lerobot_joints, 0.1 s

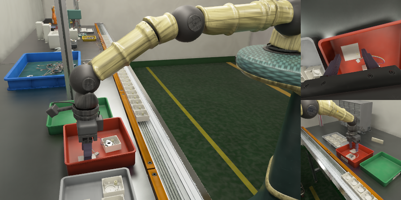R joints -50 86 11 35 -13 56 8, 479 555 35, 5 6 -100, 76 -65 0, 59. Torso joints 878. Camera 35 962 476, 45 -78 -42, -86 -51 2
{"j1.pos": -50.1, "j2.pos": 85.6, "j3.pos": 10.9, "j4.pos": 34.8, "j5.pos": -13.0, "j6.pos": 56.0, "j7.pos": 8.3, "grip.pos": 54, "t1.pos": 877.7}

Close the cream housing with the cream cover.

{"j1.pos": -50.2, "j2.pos": 85.8, "j3.pos": 10.9, "j4.pos": 34.6, "j5.pos": -13.1, "j6.pos": 56.2, "j7.pos": 8.1, "grip.pos": 54, "t1.pos": 877.7}
